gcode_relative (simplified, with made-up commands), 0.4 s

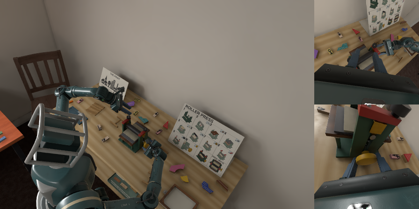R 521 151 48, -2 85 -53, 81 33 49, 53. L 452 273 282, 66 -25 -71, -35 -94 0, 38. Base. Camera 126 -670 1298, 35 63 -69, 90 -44 5

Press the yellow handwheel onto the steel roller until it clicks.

T1 G91 G1 X2.3 Y-5.5 Z0.2 A0.0 B0.0 C0.0 S43.8
M100 (base) 0.0 0.2 0.1
